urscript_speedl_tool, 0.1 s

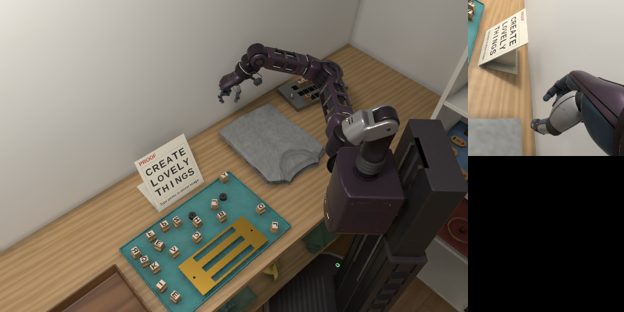R -12 1026 1131, 1 100 0, -99 1 -10, 22, tips 13 16 105, 13 63 105, 5 37 62, -8 34 55, -18 32 50. Base. Camera 1246, 0 76 65, 100 -1 0

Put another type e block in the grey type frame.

speedl(in_tool([0.154, 0.217, -0.040, 0.03, -0.06, -0.63]), a=5)
rq_move(187)
set_thumb([0.000, 0.000, 0.000])
set_index([0.000, 0.000, 0.000])
set_middle([0.000, 0.000, 0.000])
set_ring([0.000, 0.000, 0.000])
set_little([0.000, 0.000, 0.000])
set_base([0.000, 0.000, 0.00])
